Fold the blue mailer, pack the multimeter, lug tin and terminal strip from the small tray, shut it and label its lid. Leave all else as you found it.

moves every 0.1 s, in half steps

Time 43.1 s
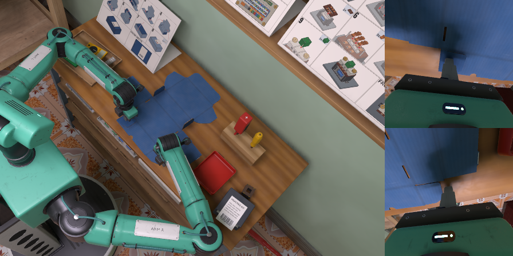C563 R517863380499600500565500424000e547797293 L472862430500600500565500424000e401814490

R489502514
R487498514
R489482512
R491464511
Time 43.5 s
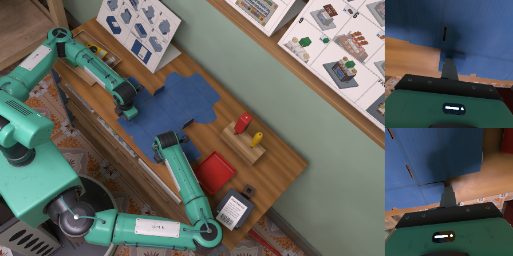C563 R515862382500600499564499423000e547797296 L472862430500600500565500424000e401814490

R484452517
R476452526
R469456536
R460468543
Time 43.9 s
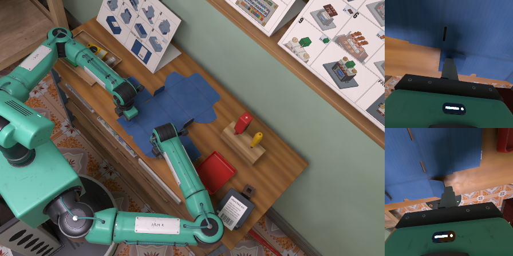C563 R512852385500600499564499423000e547793301 L472862430499600500565500424000e401814490

R454488551
R455510553e497498568
R460524547e494506564 L498508499500502500500e500498500
R463536538 Le498498501
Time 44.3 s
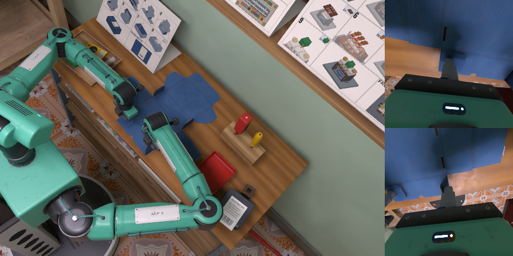C563 R504852395500600499565500424000e547792315 L472862430500600500565500424000e401814490

R474552524
R489556512
R497536503
R499508498 L498504499
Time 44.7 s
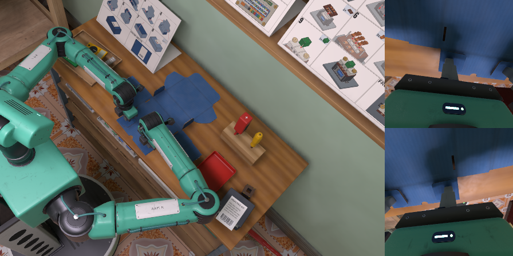C563 R500861400500600500564500424000e546797320 L472862430500600500564500424000e401813490

R502478493 L495476504
R511446486 L486446510
R523434470 L472434527
R531444458 L463444538
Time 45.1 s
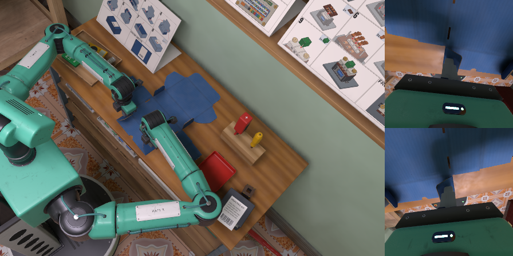C563 R503853397500600500565500424000e547793316 L469854433500600500564500423000e398809492

R522470469 L474470526
L490490509
hold
hold
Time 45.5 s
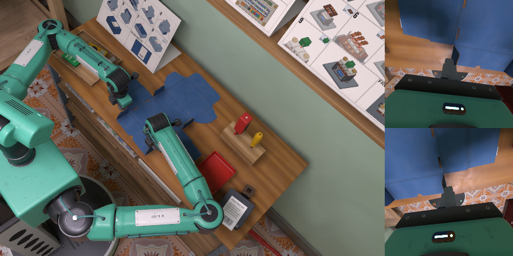C563 R506849393499600500565500424000e547792310 L466850437500600500564500423000e394807494

hold
L498498499
hold
hold
hold
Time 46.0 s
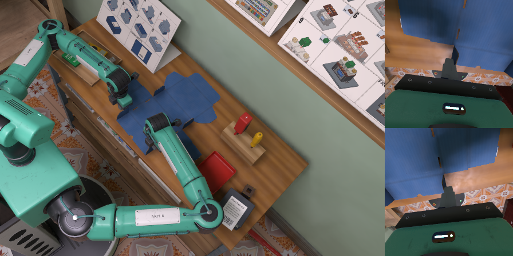C563 R506849393500600500565500424000e547791311 L466850437500600500564500423000e394807494

R473490470500524500500 L507484523500524500511
R448484449502548499510 L517470545500548500526
R435490469505562496509e500492506 L531470549500562500500
R431500506507568496515e498492544 L546480545500572500522
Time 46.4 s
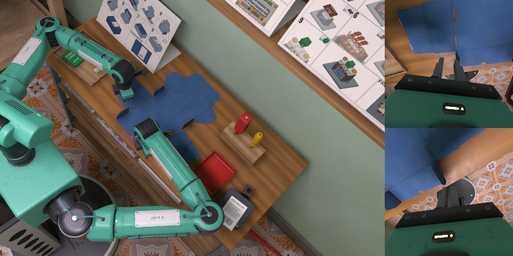C563 R497847387501600502540501408008e547790309 L470846444500600499539500408026e393804494

R428506531508572498500e494498573 L557488546500576500500
R429510542510572497512e486506589 L561492545500576500514
R429508548511570495500e480504602 L560490541500574500500
R429510550511568495505e473506606 L559490537500572500511
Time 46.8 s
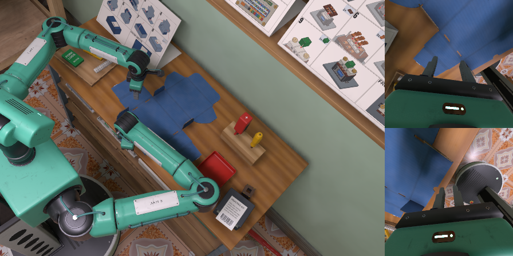C563 R480850397508599508482509402026e544790328 L484844455499600499478498402066e399801493

R431512556510564497500 L555492532499564498500
R435514563510558499500 L553496530498558501510
R437516570513552500500 L550498527496552501500
R438518574513550500504 L546500522496546501506e539488482
